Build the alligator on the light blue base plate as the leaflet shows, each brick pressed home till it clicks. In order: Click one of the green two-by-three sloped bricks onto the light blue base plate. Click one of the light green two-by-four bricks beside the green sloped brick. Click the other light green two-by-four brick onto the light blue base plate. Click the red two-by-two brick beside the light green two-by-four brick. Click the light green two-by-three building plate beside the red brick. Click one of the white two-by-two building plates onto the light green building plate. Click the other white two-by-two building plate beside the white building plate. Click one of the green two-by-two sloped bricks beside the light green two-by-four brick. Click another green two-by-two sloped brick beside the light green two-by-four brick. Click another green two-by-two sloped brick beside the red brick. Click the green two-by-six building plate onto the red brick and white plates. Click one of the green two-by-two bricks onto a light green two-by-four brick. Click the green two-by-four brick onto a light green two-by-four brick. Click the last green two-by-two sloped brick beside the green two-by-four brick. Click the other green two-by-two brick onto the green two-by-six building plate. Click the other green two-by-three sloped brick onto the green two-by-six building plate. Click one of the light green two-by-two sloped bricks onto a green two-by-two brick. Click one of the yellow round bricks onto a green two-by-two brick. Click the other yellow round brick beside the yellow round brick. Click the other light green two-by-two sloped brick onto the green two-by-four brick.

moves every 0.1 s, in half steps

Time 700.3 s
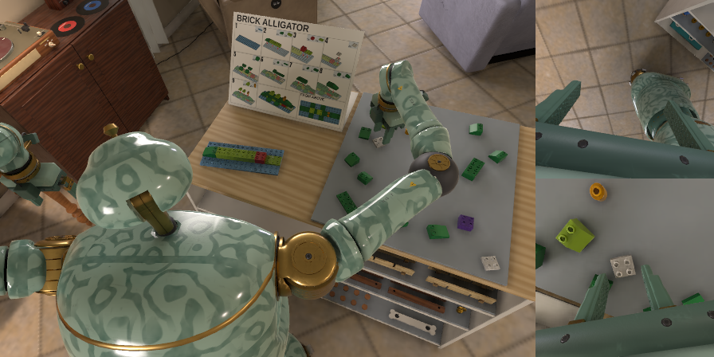C555 R563704421500600500529500404043e566649349 L354668359500600500600500495110e316610296

R499522502
R498542503500498500500
R499536502
R500518500
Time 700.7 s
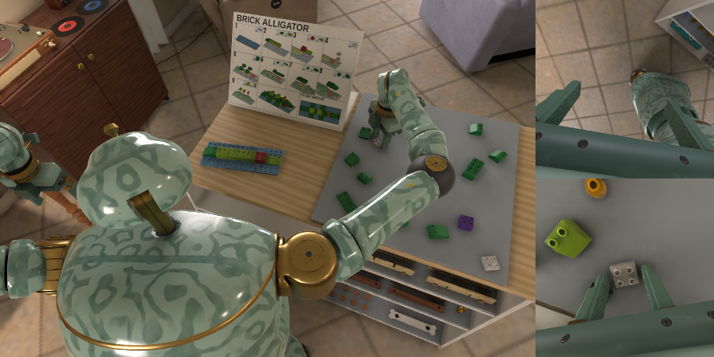C555 R563711422500600500530500405043e565652350 L354668359500600500600500495110e316610296

R501506498
R499504497
hold
hold
R500498500
